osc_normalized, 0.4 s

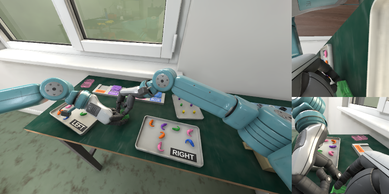R 517 179 31, -49 31 -82, 53 85 1, 5, tips 18 32 125, 16 59 125, 7 44 74. L 512 181 12, 59 -37 -72, 53 85 -1, 30, tips 14 -16 124, 15 -76 125, 7 -44 65. Base. Camera 282 19 358, 72 17 -67, 23 -97 0

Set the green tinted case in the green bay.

[0.001, 0.003, -0.004, 0.000, 0.000, 0.000, 0.94, -0.001, 0.016, -0.011, 0.006, -0.020, -0.008, 0.000, 0.000, 0.000, -0.005, 0.005, 0.018, 0.000, 0.000, 0.000, 0.70, 0.000, 0.000, 0.000, 0.000, 0.000, 0.000, 0.000, 0.000, 0.000, 0.000, 0.000, 0.000]
